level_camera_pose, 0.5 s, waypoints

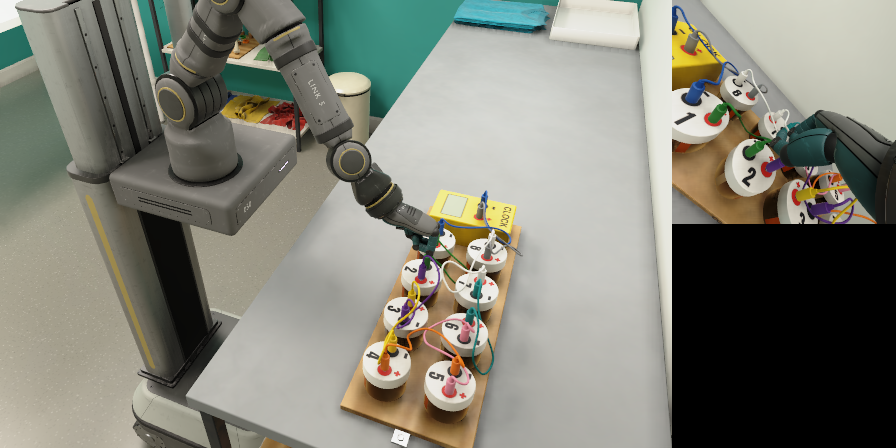R 141 615 664, 13 99 -5, 92 -14 -38, 0, tips 29 55 86, 18 35 54, 4 33 54. Base. Camera 730, -1 63 78, 100 1 0
R535654416513599495592486462000t500500500i500500500m500500500 B500500500

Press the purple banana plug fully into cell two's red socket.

R534664413t500501500i499501501
